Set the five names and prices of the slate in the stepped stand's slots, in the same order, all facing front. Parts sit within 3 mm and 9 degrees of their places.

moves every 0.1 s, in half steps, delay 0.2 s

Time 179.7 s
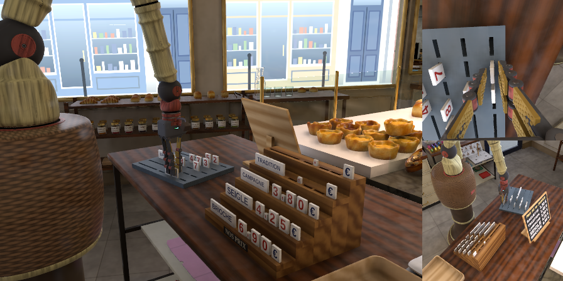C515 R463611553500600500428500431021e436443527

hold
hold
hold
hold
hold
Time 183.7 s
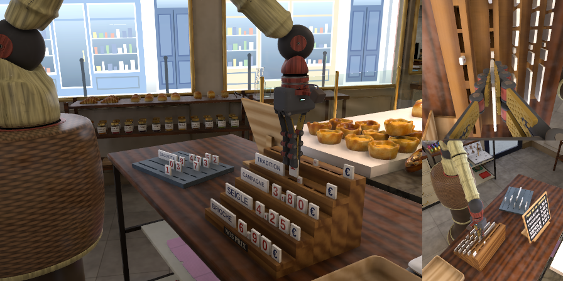C515 R548575462500600500413500451005e465439467

hold
hold
hold
R494496503
hold
hold
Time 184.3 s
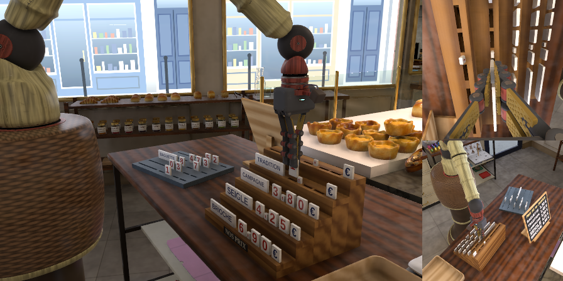C515 R548575462500600500413500451005e465439467

hold
hold
R496500500
R496502500
R496506500
R496508500
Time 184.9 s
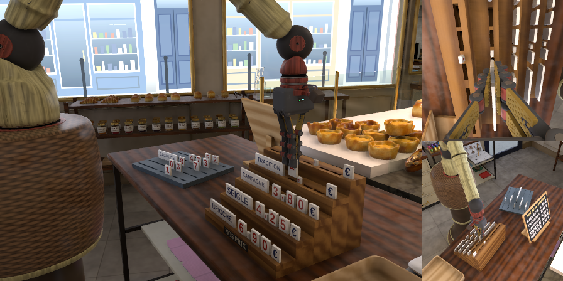C515 R548576463500600500413500451005e465440467

R496510502
R498508502
R498506502
R498506500
R496508500
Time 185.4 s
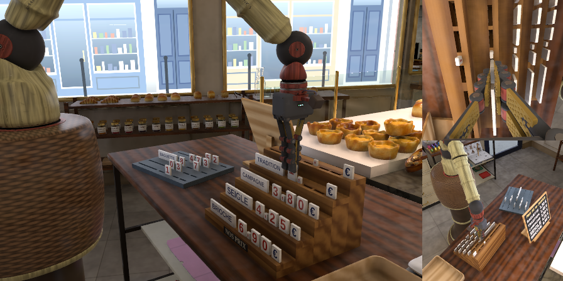C515 R548579463500600500413500451005e466441467

R496508500
R496504500
hold
hold
R496496502500502500515
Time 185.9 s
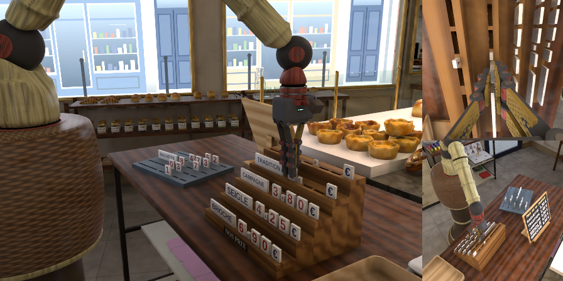C515 R548581462500600500413500451005e467443467

hold
hold
R498496500
hold
hold
hold
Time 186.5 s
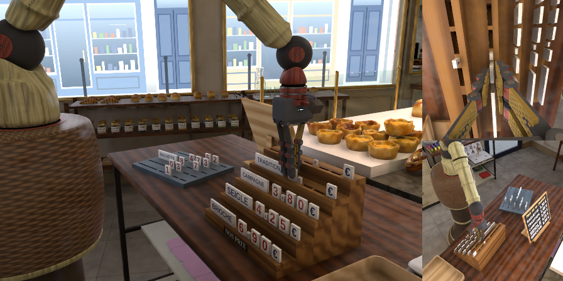C515 R548581463500600500412500452014e467443467

hold
hold
R496484500
R496470502
R496446506
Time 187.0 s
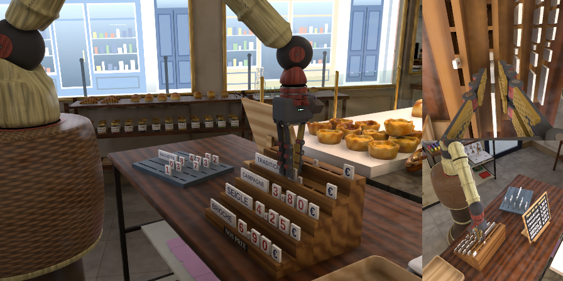C515 R547581463500600500412500452021e467442467

R491432513500498500500
R479442534
R461470561
R451492586500496502500
R447496600
